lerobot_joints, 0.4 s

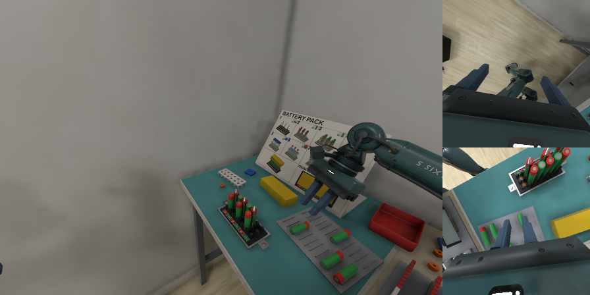R joints 84 36 -73 81 -73 92 -74, 504 -123 120, -16 41 -90, 86 50 8, 24. L joints 82 135 -66 135 -73 99 -118, 141 469 140, 0 0 -100, 87 -50 0, 110. Torso joints 285. Base. Head 14 25. Camera 119 22 446, 88 22 -42, 24 -97 0
{"right_j1.pos": 84.5, "right_j2.pos": 36.0, "right_j3.pos": -72.5, "right_j4.pos": 81.1, "right_j5.pos": -72.7, "right_j6.pos": 92.4, "right_j7.pos": -74.0, "right_grip.pos": 22, "left_j1.pos": 82.5, "left_j2.pos": 135.2, "left_j3.pos": -66.1, "left_j4.pos": 134.8, "left_j5.pos": -73.0, "left_j6.pos": 99.4, "left_j7.pos": -117.9, "left_grip.pos": 100, "t1.pos": 284.7, "forward.pos": 0.0, "left.pos": 0.0, "turn_left.pos": 0.0, "pan.pos": 14.0, "tilt.pos": 24.8}

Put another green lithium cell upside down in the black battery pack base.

{"right_j1.pos": 88.4, "right_j2.pos": 40.2, "right_j3.pos": -83.9, "right_j4.pos": 93.7, "right_j5.pos": -92.1, "right_j6.pos": 93.9, "right_j7.pos": -73.9, "right_grip.pos": 22, "left_j1.pos": 82.5, "left_j2.pos": 135.2, "left_j3.pos": -66.2, "left_j4.pos": 134.9, "left_j5.pos": -73.1, "left_j6.pos": 99.3, "left_j7.pos": -117.9, "left_grip.pos": 100, "t1.pos": 285.3, "forward.pos": 0.1, "left.pos": 0.1, "turn_left.pos": 0.0, "pan.pos": 14.0, "tilt.pos": 24.8}
